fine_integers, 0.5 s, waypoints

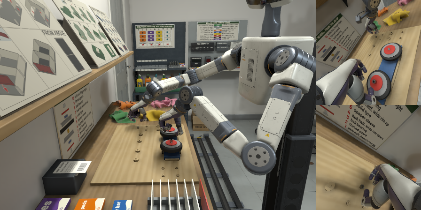R 643 -243 50, -1 1 -100, 97 -25 -1, 17, tips 17 23 106, 17 68 108, 7 44 74, -10 40 66, -21 39 60. L 476 67 109, 0 1 -100, -79 61 1, 30, tips 16 -15 108, 16 -78 109, 6 -43 75, -10 -40 66, -21 -39 59. Base. Camera 550 966 522, -2 -96 -29, -100 3 -2
64276,-24296,4950,-24780,-19132,27,1729,1698,2327,10649,1749,6758,10755,650,4354,7426,-999,4023,6592,-2090,3940,5961,47624,6719,10936,13805,-28209,-134,3020,1564,-1534,10821,1592,-7766,10886,617,-4341,7477,-1004,-4038,6575,-2149,-3914,5922,0,0,0

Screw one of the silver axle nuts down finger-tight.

64085,-24130,3969,-27248,-15501,-38,1308,1702,2717,10645,1772,6617,10762,649,4415,7428,-1004,4029,6611,-2139,3942,5973,47626,6703,9903,14430,-27889,-43,1751,1663,-2444,10686,1712,-6741,10771,616,-4339,7465,-1007,-4039,6575,-2115,-3925,5908,0,-12,1
